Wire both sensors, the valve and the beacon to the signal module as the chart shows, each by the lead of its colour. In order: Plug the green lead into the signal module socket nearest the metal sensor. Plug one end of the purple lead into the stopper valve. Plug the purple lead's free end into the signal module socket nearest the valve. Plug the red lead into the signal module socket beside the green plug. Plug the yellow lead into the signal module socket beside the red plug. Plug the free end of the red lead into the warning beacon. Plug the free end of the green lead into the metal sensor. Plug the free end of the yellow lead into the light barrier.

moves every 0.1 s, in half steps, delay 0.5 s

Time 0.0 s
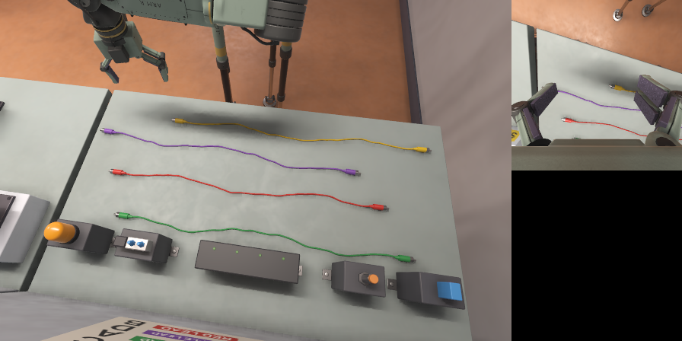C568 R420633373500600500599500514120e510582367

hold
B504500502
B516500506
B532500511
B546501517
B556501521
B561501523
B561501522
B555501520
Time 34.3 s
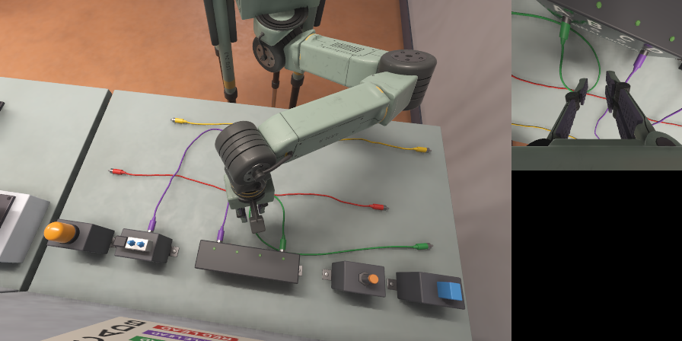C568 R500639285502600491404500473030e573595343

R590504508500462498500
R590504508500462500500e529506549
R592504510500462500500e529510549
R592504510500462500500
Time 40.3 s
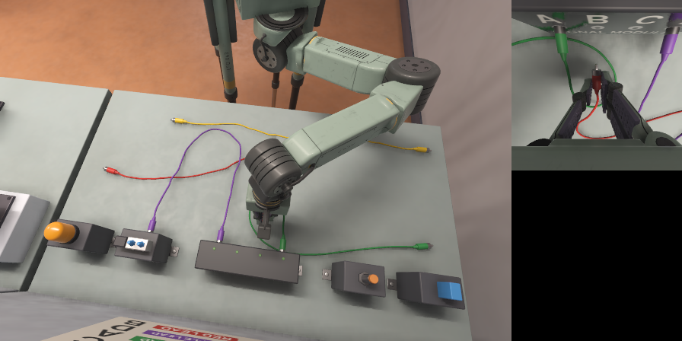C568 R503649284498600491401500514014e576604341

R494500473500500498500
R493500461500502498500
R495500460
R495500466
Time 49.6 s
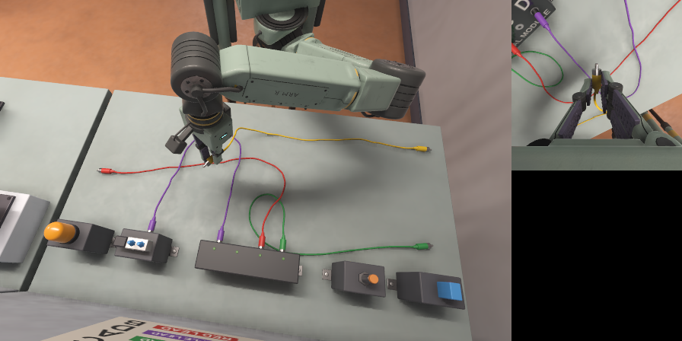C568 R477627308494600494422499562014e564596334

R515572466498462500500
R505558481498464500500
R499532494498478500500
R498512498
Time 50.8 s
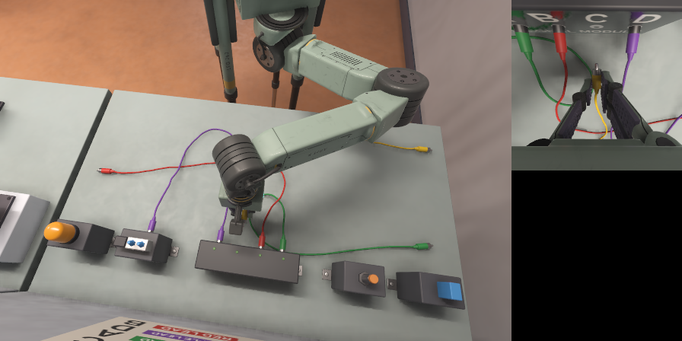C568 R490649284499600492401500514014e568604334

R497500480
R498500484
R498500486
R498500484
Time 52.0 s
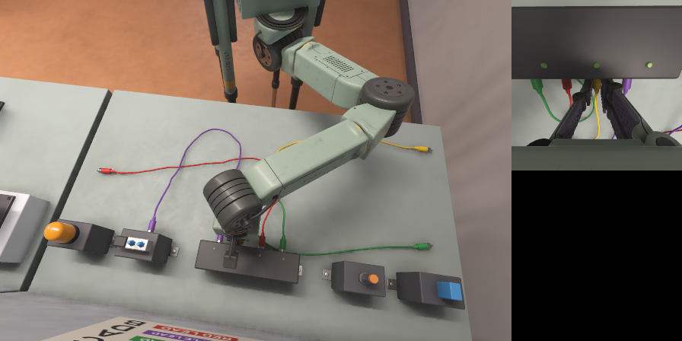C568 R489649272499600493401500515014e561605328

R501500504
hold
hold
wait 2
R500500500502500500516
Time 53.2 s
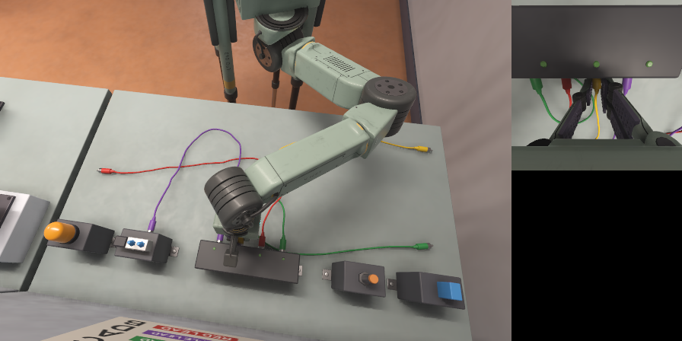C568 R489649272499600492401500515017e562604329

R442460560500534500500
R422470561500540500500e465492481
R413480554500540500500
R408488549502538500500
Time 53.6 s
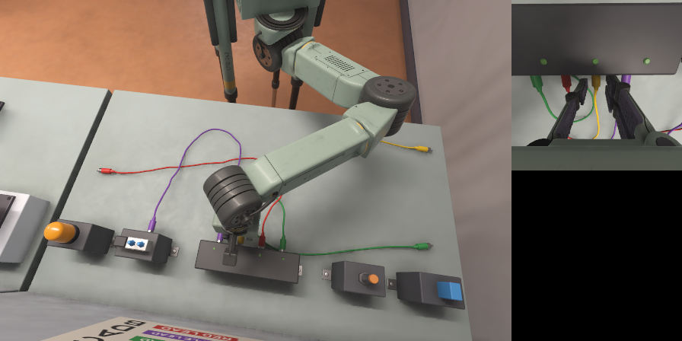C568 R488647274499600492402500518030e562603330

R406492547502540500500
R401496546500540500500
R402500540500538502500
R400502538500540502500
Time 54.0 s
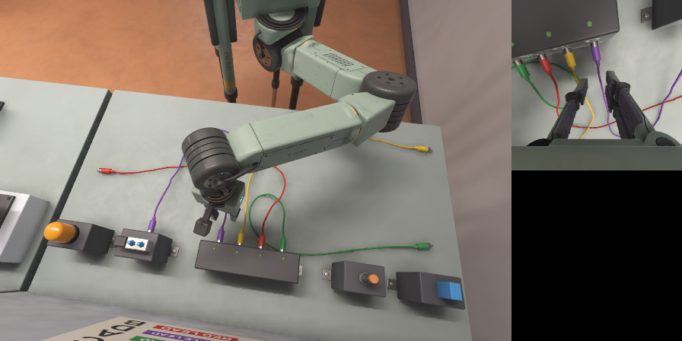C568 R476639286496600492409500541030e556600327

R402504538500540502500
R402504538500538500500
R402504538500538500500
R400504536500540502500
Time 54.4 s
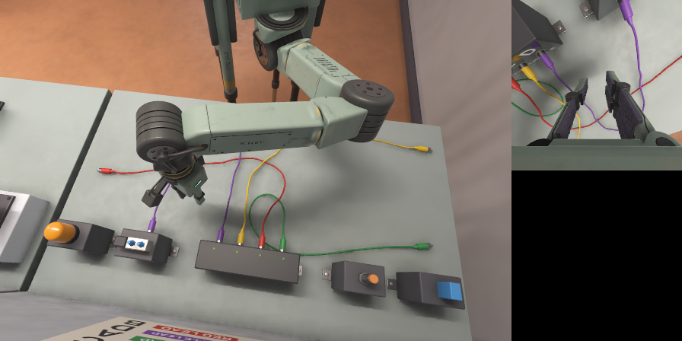C568 R456638296495600493424501565030e542599321

R400506536500540502500
R402506536500538502500
R400508538500538500500
R406518535500538500500
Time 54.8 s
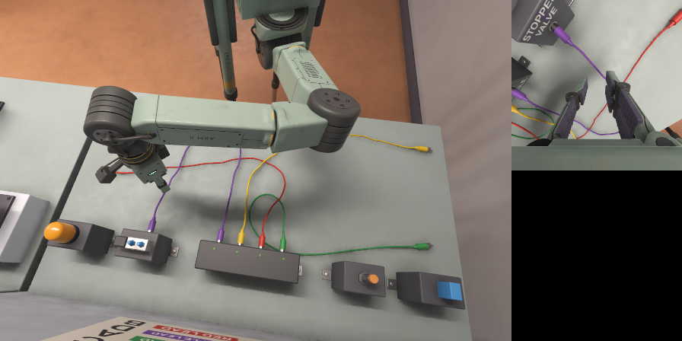C568 R435638304494600495445500584030e524599316

R412526534500540502500
R437536523500540502500
R461538513498538502500
R484526504498524502500
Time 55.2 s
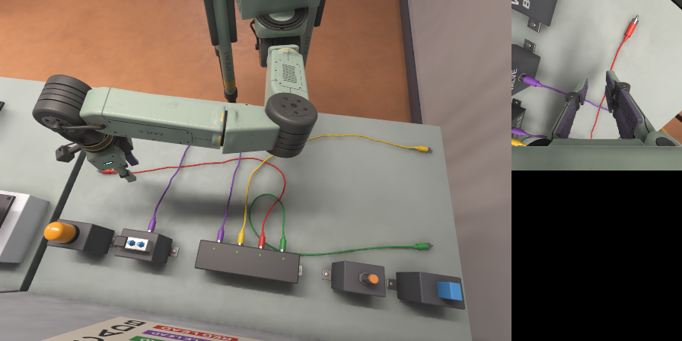C568 R415640311492600498471500596030e505600316

hold
R500500500
hold
R498502500
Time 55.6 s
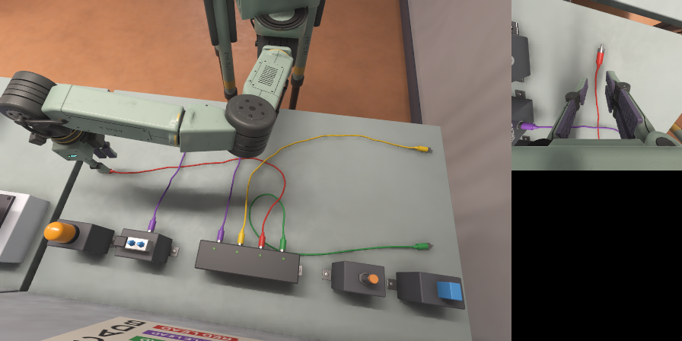C568 R399645317492600501499499600030e491605317

R486514500
R474530500
R476544499e480526499
R486548500e491530495
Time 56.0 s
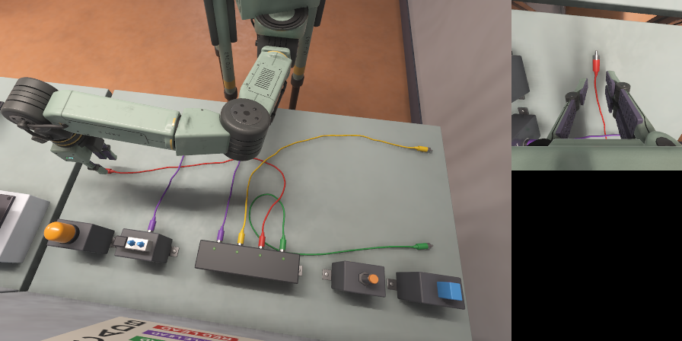C568 R398648318492600501506500600030e491606316

R496540499
R498528500500500502470
R500516500
hold
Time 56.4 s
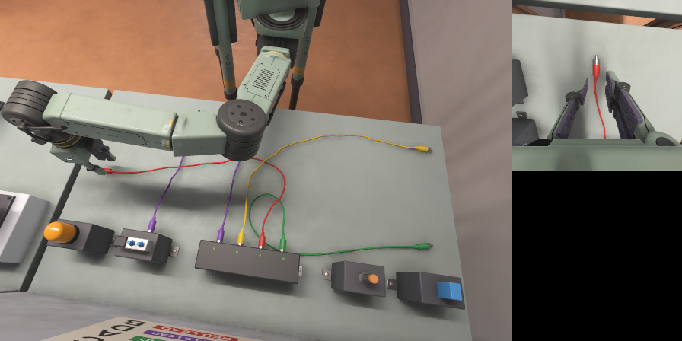C568 R394652318492600501506500600030e488609316

R500502500
hold
hold
R500488500500492500500
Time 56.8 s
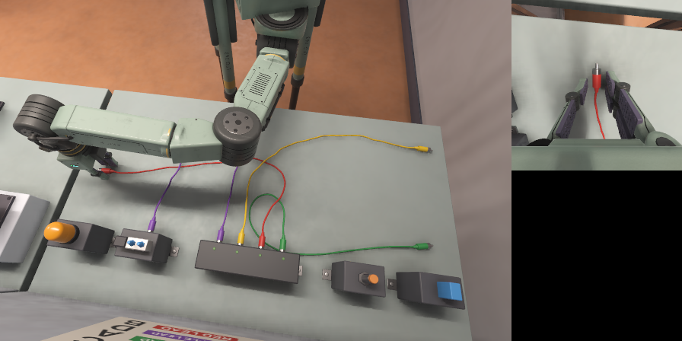C568 R393660318491600501506500600023e488612316

R500476498500480500500
R500468498500470500500
R502468498500464498500
R501470496500464498500
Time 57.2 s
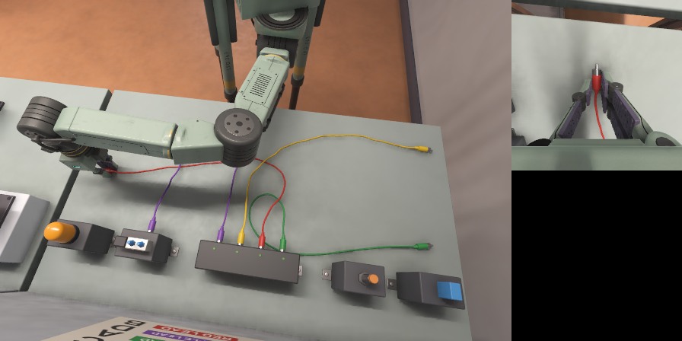C568 R393660318491600501506500600014e488612315

R501470496498462500500
R501472494498462500500
R503470492500460500500
R504472487500460500500
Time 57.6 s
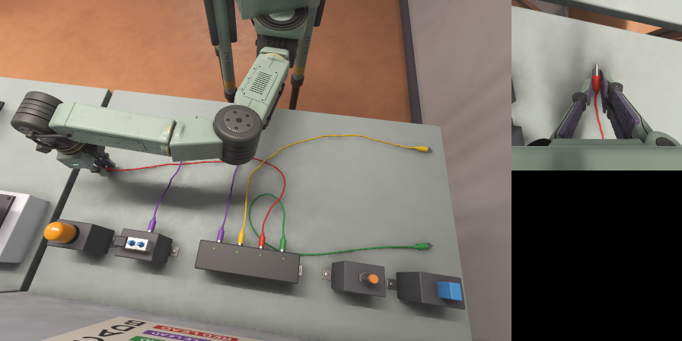C568 R393655318491600499491500600014e488609316

R506474483500462500500
R507478481500462500500
R507484477500462500500
R508492473500460500500
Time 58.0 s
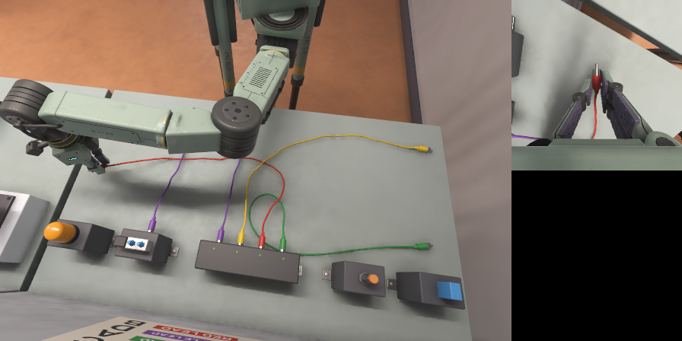C568 R394649316492600496464501593014e487604318

R508496471500462500500
R510500470500462500500
R508504471500460500500
R508508471498460500500
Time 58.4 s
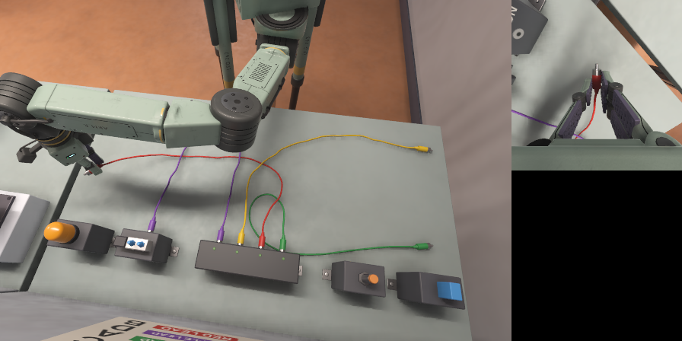C568 R395644313493600495439500579014e488600319

R506512473498460500500
R504514473500460500500
R503518475500462500500
R501522480500462500500
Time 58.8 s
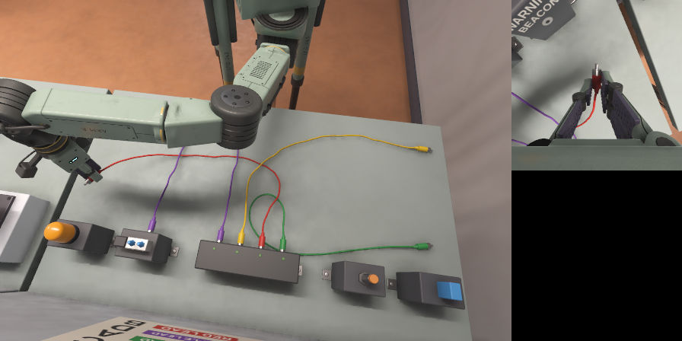C568 R397643307495600493420500559014e488599319

R502522482500464500500
R501514490500476500500
hold
R500500500
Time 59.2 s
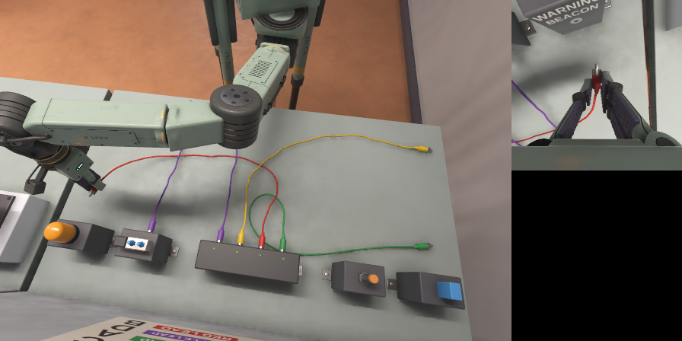C568 R398646301497600492406500534014e487599320

hold
hold
hold
R498500488
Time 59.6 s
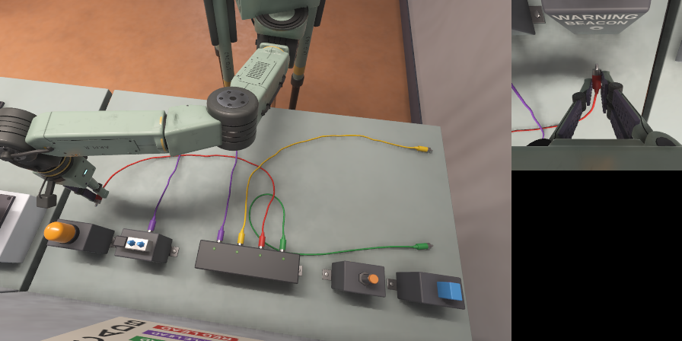C568 R398649298499600492401500514014e487600319

R496500472
R495500462
R495498460
R495498466
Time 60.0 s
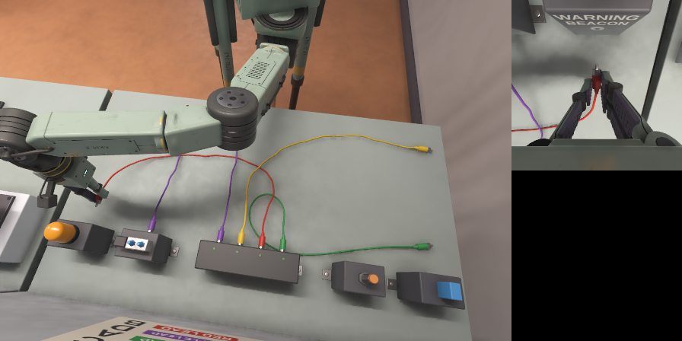C568 R398649298499600491401500514014e487600319

R495500476
R498500482
R498500484
R498500484
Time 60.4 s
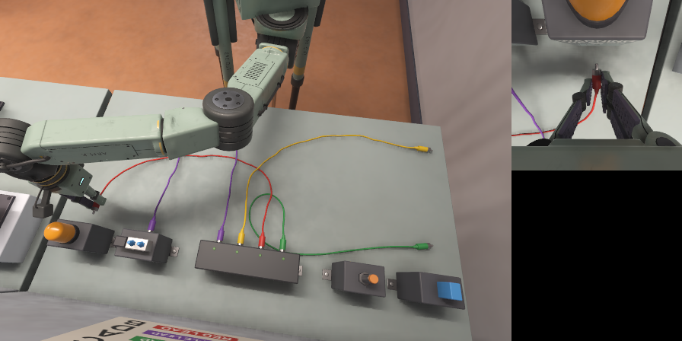C568 R397649291499600492401500514014e484602320

R498500484
R497500480
R497500478
hold
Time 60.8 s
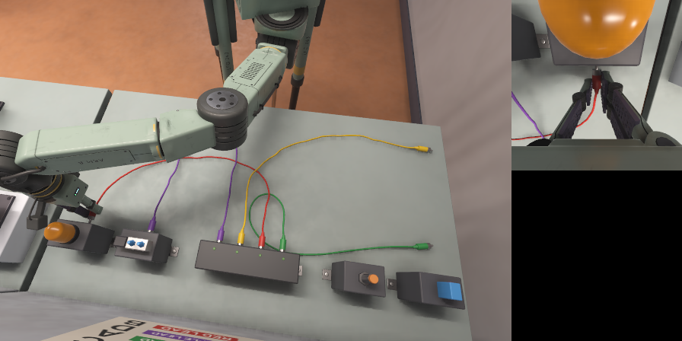C568 R396649287499600491401500514014e482602320

R498502488
hold
R498502488496500501500
R499502490
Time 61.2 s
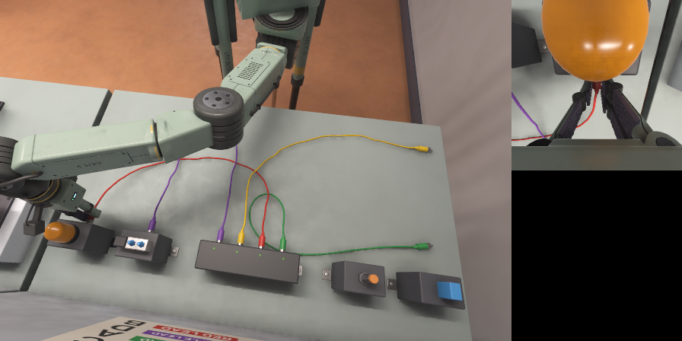C568 R396649285499600493401500514014e479603321

R499500496
R500500502
hold
R500500502
hold
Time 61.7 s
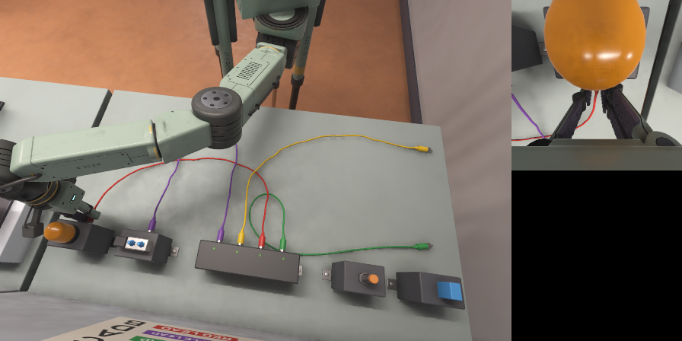C568 R396649285500600492401501514014e479603321

hold
hold
R500500500502500500516
hold
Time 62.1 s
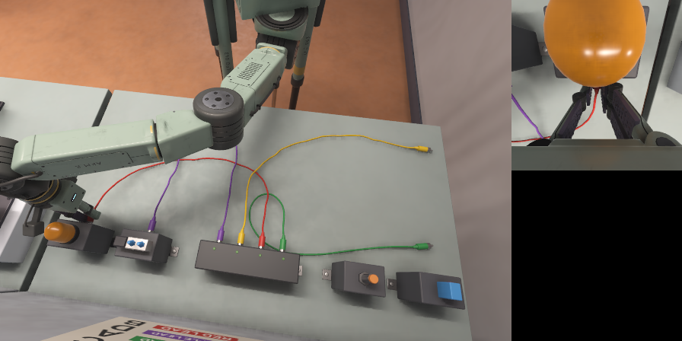C568 R396649285499600491401500514014e480603321

R500498500500500500500
R502494502
R510480515500492500500
R522466527500484500500
R549458534500478500500
R577458532500476500500
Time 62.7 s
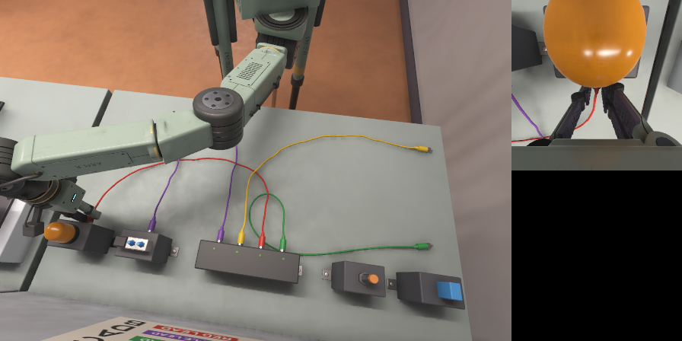C568 R396649285499600492401500514023e480603321

R600468521500474500500e599474484
R609476513502474500500
R616486506502472500500
R615492500502474500500
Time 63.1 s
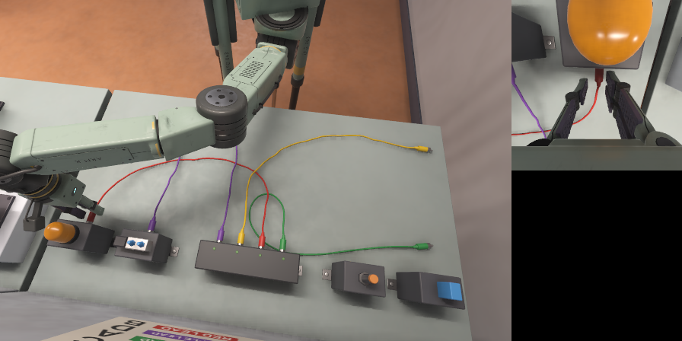C568 R399644288500600491400500507030e486598320

R617496496502474498500
R616498494504474497500
R616500492504472499500
R616500490502472500500
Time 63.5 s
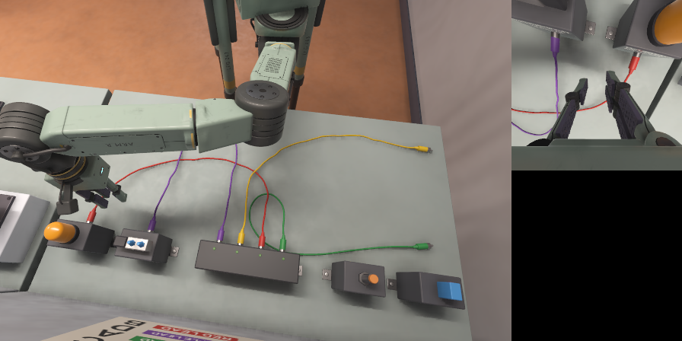C568 R419638292501600490401500488030e508593318

R614502490502474500500
R616502490502474498500e591504532
R616502490502474498500
R614504490502474500500
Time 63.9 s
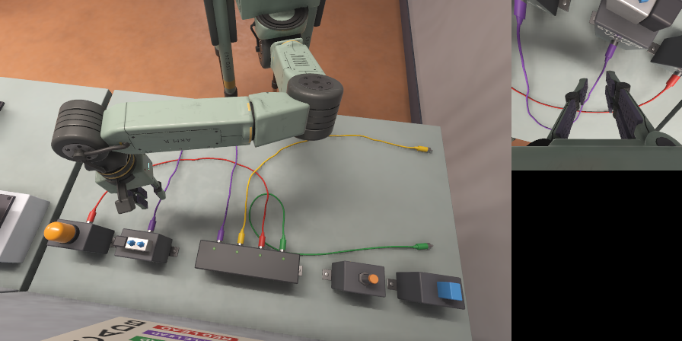C568 R443637292503600491405500470030e531591321

R612504491500474500500
R613502488500472498500
R615502488502472498500
R616502490502474500500e565512550
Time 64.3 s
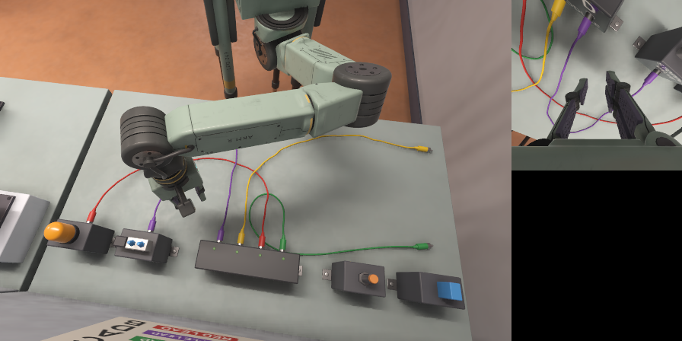C568 R467637290504600492412500452030e550591328

R614502490500474500500e562514552
R612502491500474498500e556510553
R614504490500474498500
R614504490500474500500
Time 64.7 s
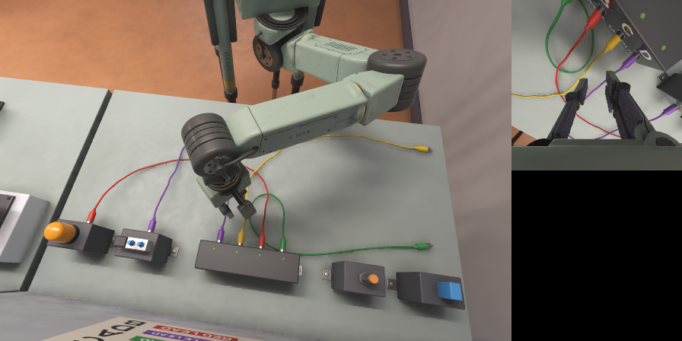C568 R491638288506600493423500436030e566591338

R618502490500474500500
R612502491502474498500
R612502491502474498500
R612502491500474500500
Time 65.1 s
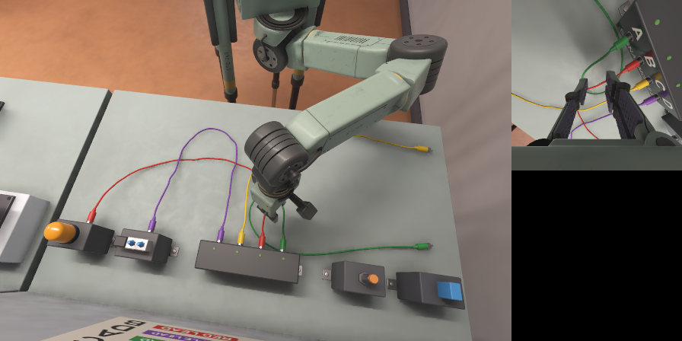C568 R514638286506600495436500423030e578594349

R614502490500474500500e523512535
R614504490500474498500e520514528
R610504489500474498500
R613504488500472498500
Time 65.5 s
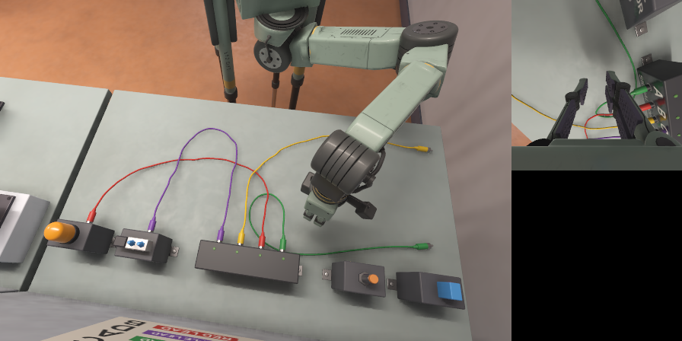C568 R538639284507600496452500412030e586595359

R611508483500474498500
R610514477500474498500
R599520468498474498500
R586526462498474498500
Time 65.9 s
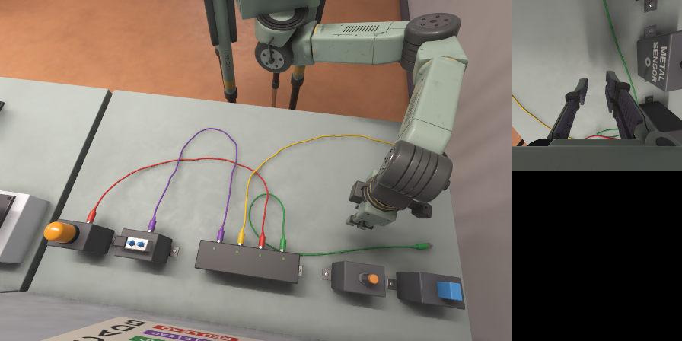C568 R562640281508600498470500405030e590598365

R557530460500474498500
R527530462500476498500
R507518475498486498500
R501506490498494498500
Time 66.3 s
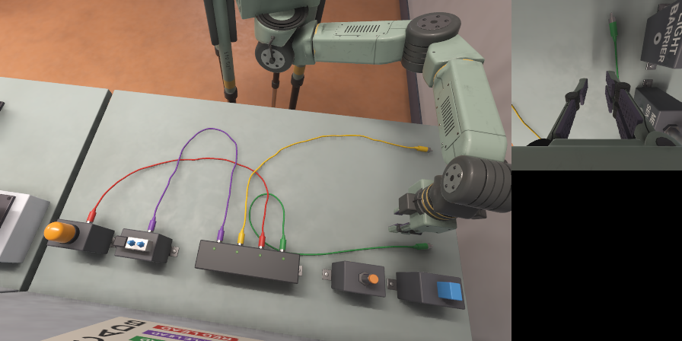C568 R585642278508600500488501401030e591600365

hold
R498500498
R499504496
R511516490
